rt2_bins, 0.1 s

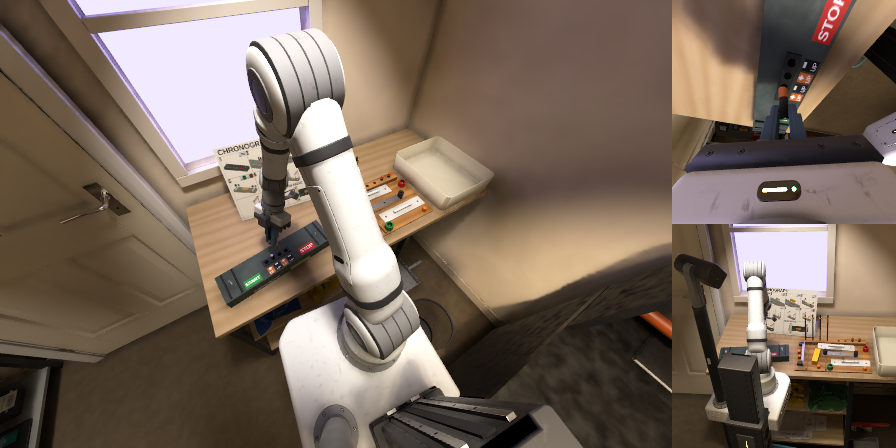R 443 164 142, -21 30 -93, -83 -55 1, 12. Base. Head -23 54. Camera -9 122 776, 54 -23 -81, -39 -92 0

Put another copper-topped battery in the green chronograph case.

0 129 123 127 140 137 128 254 128 128 128 128 128
